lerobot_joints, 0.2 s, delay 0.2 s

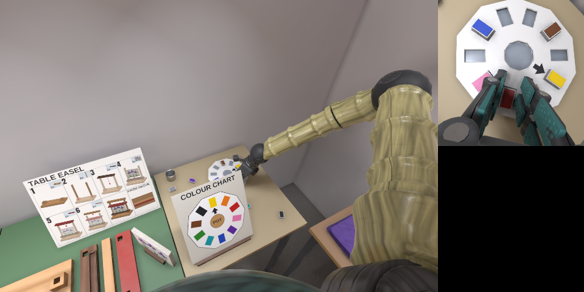R joints 102 56 31 104 70 20 27, 693 -386 38, 32 21 -92, 55 -84 -1, 26. Torso joints 812. Base. Camera 126 -34 885, 66 -28 -69, -39 -92 0
{"j1.pos": 102.2, "j2.pos": 55.7, "j3.pos": 31.4, "j4.pos": 103.9, "j5.pos": 69.9, "j6.pos": 20.2, "j7.pos": 26.9, "grip.pos": 23, "t1.pos": 812.2, "forward.pos": 0.0, "left.pos": 0.0, "turn_left.pos": 0.0}

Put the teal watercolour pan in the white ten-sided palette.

{"j1.pos": 103.4, "j2.pos": 57.5, "j3.pos": 32.8, "j4.pos": 106.1, "j5.pos": 67.0, "j6.pos": 23.4, "j7.pos": 32.1, "grip.pos": 48, "t1.pos": 812.2, "forward.pos": 0.1, "left.pos": 0.0, "turn_left.pos": 0.0}
